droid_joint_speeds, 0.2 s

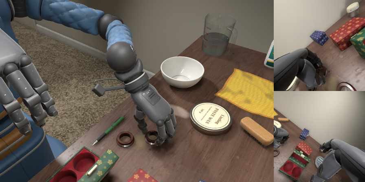R joints 123 17 -78 91 73 -97 71, 596 -29 287, 0 0 -100, 100 0 0, 96, tips 17 -13 122, 29 106 124, 6 107 125, -18 107 121. L joints 81 34 -62 89 43 -78 47, 700 200 48, 0 1 -100, -100 0 0, 32, tips 16 -23 123, 26 -71 125, 6 -72 124, -14 -67 121. Torso joints 197. Camera 921 -139 539, -48 60 -64, 79 61 -2

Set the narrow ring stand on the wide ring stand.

[0.01, 0.00, 0.01, -0.01, 0.01, -0.01, -0.01, 0.00, 0.000, 0.000, 0.000, 0.000, 0.000, 0.000, 0.000, 0.000, 0.000, 0.000, 0.000, 0.000, -0.08, 0.22, -0.11, 0.91, -0.06, -0.40, 0.59, 0.82, 0.000, 0.000, 0.000, 0.000, 0.000, 0.000, 0.000, 0.000, 0.000, 0.000, 0.000, 0.000, -0.005]
